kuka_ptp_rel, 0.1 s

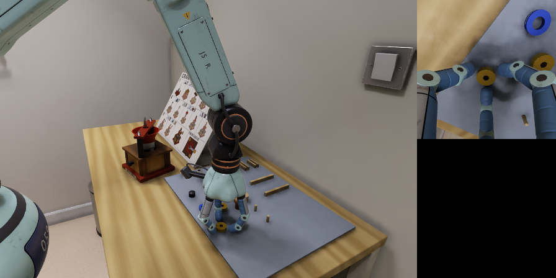R joints 13 42 108 3 26 -27, 455 -108 26, -1 1 -100, 98 20 -1, 34, tips 0 -26 147, 22 12 147, -22 13 147. Torso joints 317. Base. Camera 210 -494 428, 43 81 -39, 89 -46 3

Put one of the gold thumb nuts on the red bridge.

PTP_REL {A1 0.00, A2 0.03, A3 -0.05, A4 0.00, A5 0.01, A6 0.00}
GRIP(34.5)
